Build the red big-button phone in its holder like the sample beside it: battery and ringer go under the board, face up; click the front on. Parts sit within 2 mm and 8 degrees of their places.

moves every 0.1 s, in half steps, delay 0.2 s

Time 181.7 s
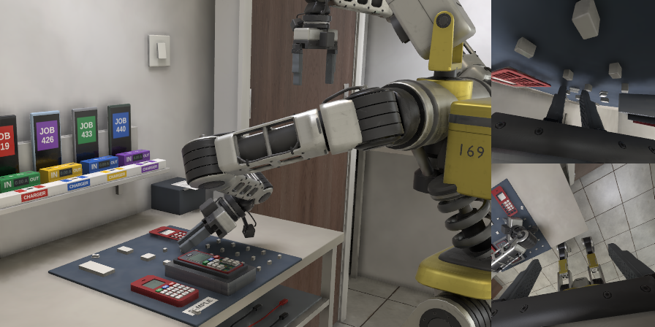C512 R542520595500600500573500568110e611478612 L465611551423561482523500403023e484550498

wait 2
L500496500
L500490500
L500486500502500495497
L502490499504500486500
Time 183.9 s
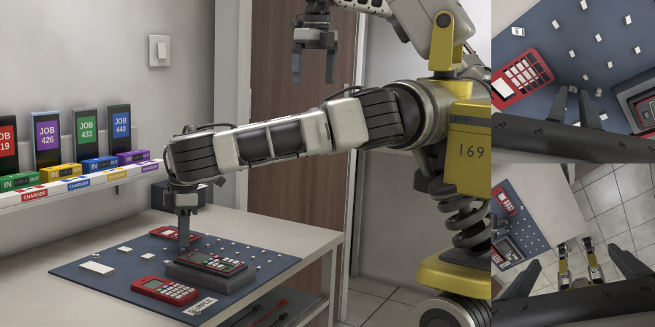C512 R542520595500600500573500568110e611478612 L467609551499600500523500403020e481544481

hold
L499506498
L497512499498498501500
L497516499
L500514500
L500510500
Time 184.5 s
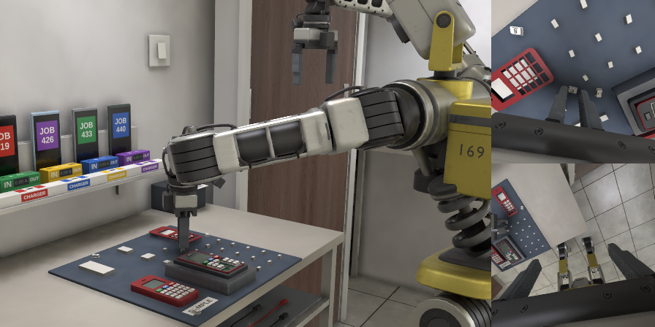C512 R542520595500600500573500568110e611478612 L467610551500600500523500403020e481545481

L500506500
hold
L500500500500500500491
hold
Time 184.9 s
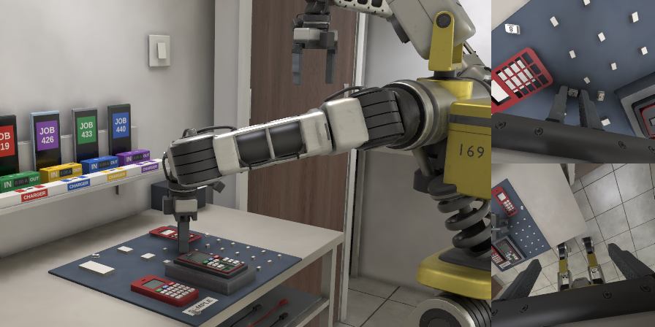C512 R542520595500600500573500569110e611478612 L467612551500600500523500403020e481546481

L500498500
L500492500
L500484500500498500500
L502474495500490500500e496482493
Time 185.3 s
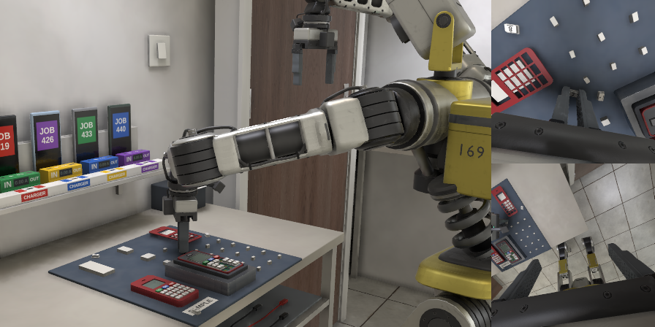C512 R542520595500600500573500569110e611478612 L467613551500600500523500403013e481546481

L507466487500478500500
L515464481502462499500
L520468474501448497500
L522476466499434498500
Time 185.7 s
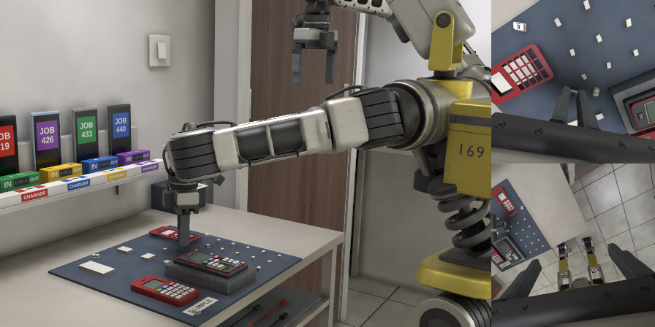C512 R542520595500600500573500569110e611478612 L467607550499600500531500405013e481543480

L525480462500424500500
L528484458500420500500
L529486460499420498500
L527492461499420498500
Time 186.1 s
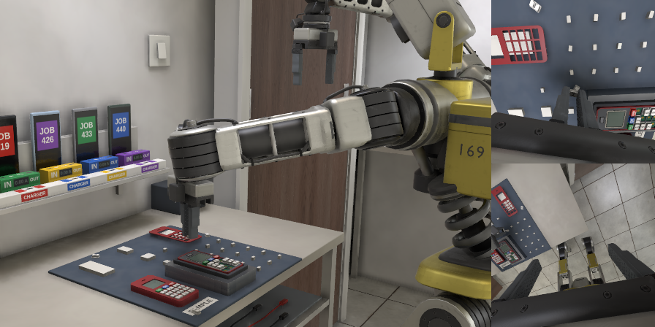C512 R542520595500600500573500569110e611478612 L472601543500600500570500429013e481541471

L527494461499420498500
L526494459500420500500
L528496458500420500500
L527498461499420498500
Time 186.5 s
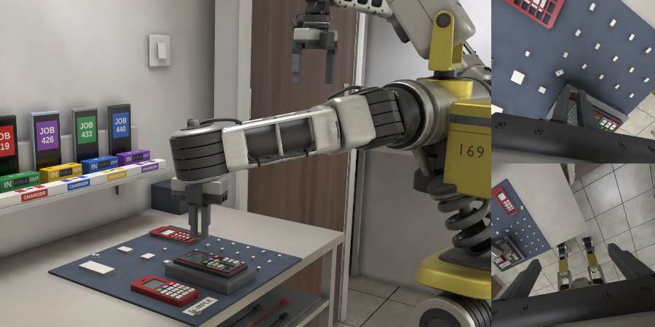C512 R542520595500600500573500568110e611478612 L478599534500600500598500480013e483539462

L527502461499420498500
L527504461500422500500
L527504461500426500500
L522506468499436498500
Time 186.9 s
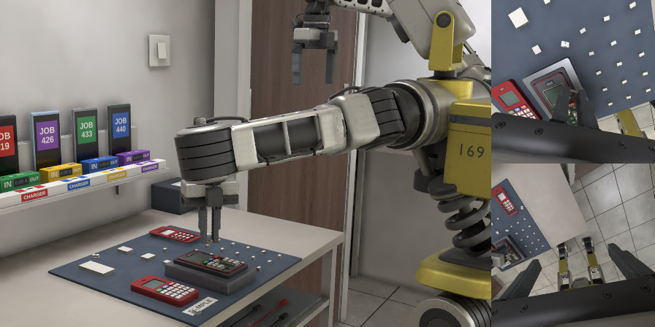C512 R542520595500600500573500568110e611478612 L484599526500600500592500539013e486537454

L516508475499448498500
L511510483500464500500
L508512489500476500500
L505508493500488500500
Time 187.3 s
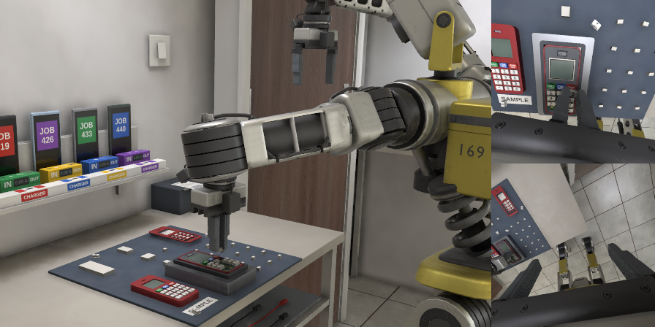C512 R542520595500600500573500568110e611478612 L489600519500600500564500577013e490535447

hold
L500500500
hold
hold
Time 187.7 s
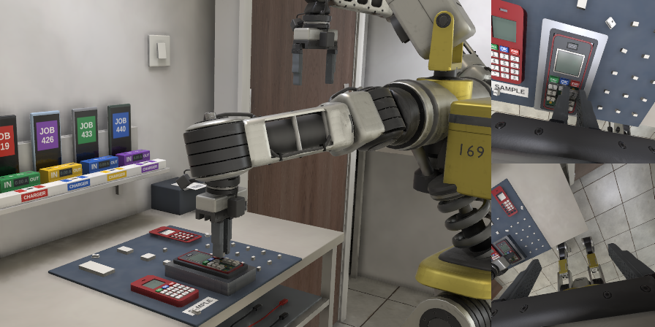C512 R542520595500600500573500568110e611478612 L490602517500600500555500583013e491534446

L501502502
L503504501
L502506499
L499506498
L497506499
